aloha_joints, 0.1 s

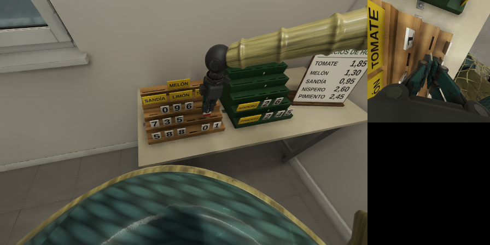R joints 121 23 64 119 -69 -66 -35, 570 51 139, 0 0 -100, -87 -50 0, 4. Torso joints 541. Base. Head 18 53. Camera 120 24 601, 57 19 -80, 31 -95 0
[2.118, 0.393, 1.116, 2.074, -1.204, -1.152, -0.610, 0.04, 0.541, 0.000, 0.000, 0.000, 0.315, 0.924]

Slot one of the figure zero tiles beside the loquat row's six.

[2.134, 0.484, 1.106, 2.084, -1.198, -1.192, -0.685, 0.00, 0.541, 0.000, 0.000, 0.000, 0.316, 0.923]
